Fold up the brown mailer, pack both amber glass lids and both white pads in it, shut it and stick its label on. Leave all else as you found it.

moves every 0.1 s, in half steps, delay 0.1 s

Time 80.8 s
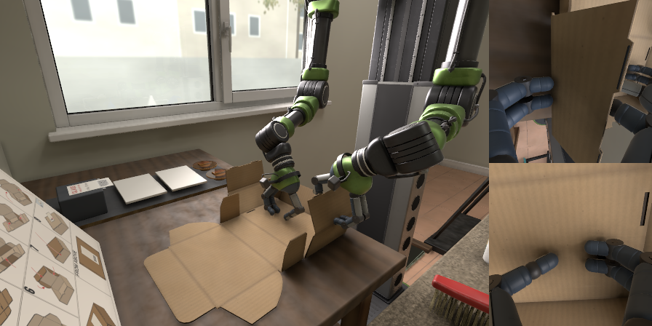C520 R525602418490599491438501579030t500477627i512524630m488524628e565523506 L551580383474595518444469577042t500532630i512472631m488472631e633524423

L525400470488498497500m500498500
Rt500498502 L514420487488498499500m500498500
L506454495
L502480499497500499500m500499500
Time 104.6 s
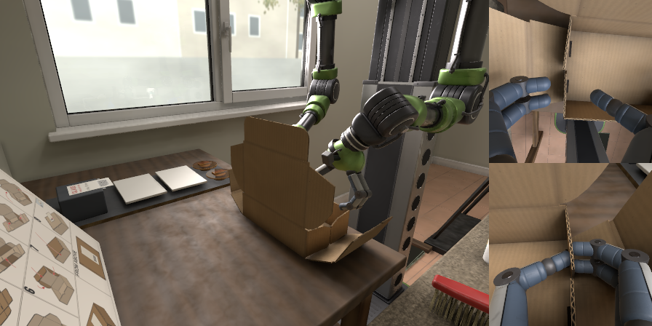C520 R508591430428550453442493581000t500494629i512508630m488508628e583522532 L550571387479597489442497582046t500532629i512469630m488469630e641524431

L512430423512498525500
L538464399510498520500
Ri500483486m500487493 L558490387507498514500
L567502381505498511500
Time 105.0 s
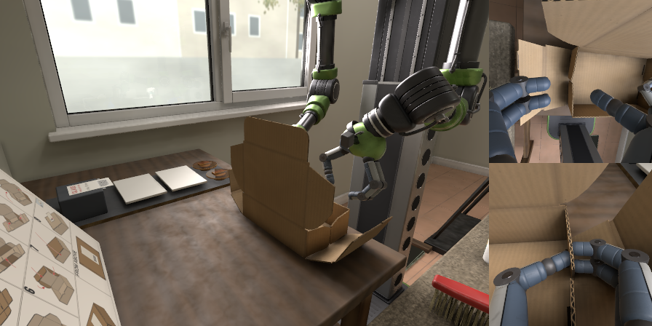C520 R508592430428550453442493581000t500494629i512508630m488508628e583522532 L553562374467594495443484581046t500532630i512469630m488469630e636524428

L570508379505498511500
L567516383505498515500
L551540404511498522500
L532564429518496529500
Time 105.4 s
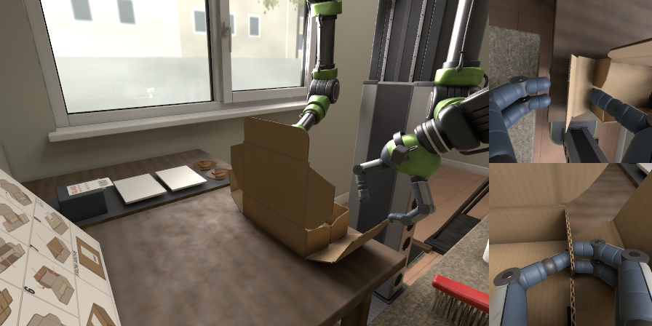C520 R508592430428550453442493581000t500494629i512508630m488508628e583522532 L563565355459591499444476579046t500532630i512469630m488469630e632524420

L512582452524494535500
L503584465524492535500
L499562480518494527500
hold
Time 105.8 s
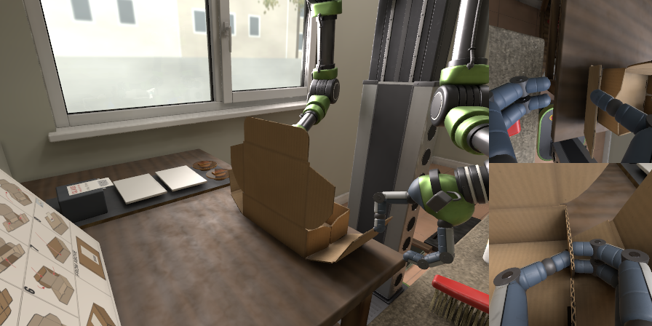C520 R508592430428550453442493581000t500494629i512508630m488508628e583522532 L564578348443582508448456573046t500532630i512469630m488469630e631523412

hold
hold
hold
hold
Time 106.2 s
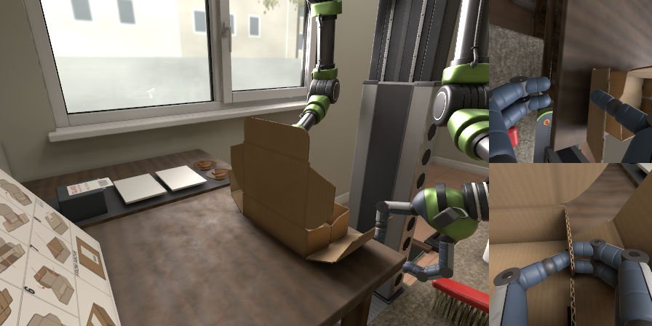C520 R508592430428550453442493581000t500494629i512508630m488508628e583522532 L564579348441580509449454572046t500532630i512469630m488469630e631523411

L494520516
L486538531500498500500
L480552545
L475548550
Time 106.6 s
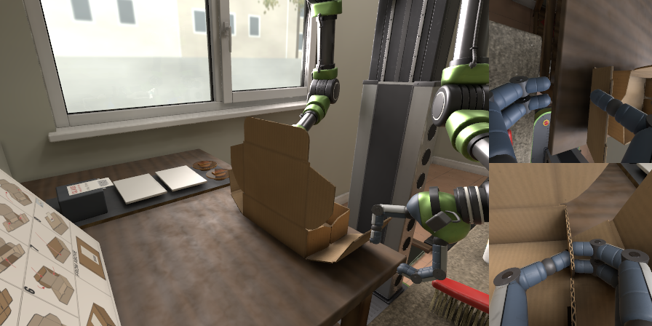C520 R508592430428550453442493581000t500494629i512508630m488508628e583522532 L562584351441580509448454572046t500532630i512469630m488469630e631523412

Ri500483485m500488494 L471524554501498502500
L465496557504498503500
L462474559504498505500
L460464560504500505500
